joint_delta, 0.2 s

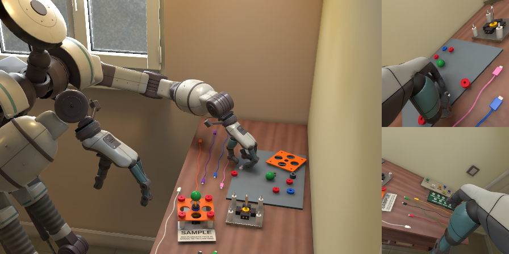R joints 83 65 -30 126 -113 98 -135, 618 -331 319, 0 0 -100, 100 0 0, 119, tips 21 -14 152, 30 130 154, 6 130 155. L joints 54 61 -31 108 51 -66 26, 718 389 25, 0 0 -100, -99 12 0, 11, tips 24 -36 133, 26 -81 135, 8 -54 93. Torso joints 466. Base. Camera 1216 -1279 1059, -35 82 -45, 92 40 1

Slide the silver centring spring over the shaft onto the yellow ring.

L492497498495492510500501t500500500i500500500m500500499 B500500500
